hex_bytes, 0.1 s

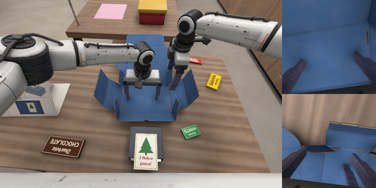R 144 466 427, -4 100 3, -2 3 -100, 114. L 6 538 362, 0 100 0, -100 0 3, 127. Base. Head 0 55. Camera 552, 0 82 58, 100 0 0

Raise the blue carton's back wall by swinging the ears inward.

7FB8BD7A17828027FB0088008008008008008000027FC8007FF800800
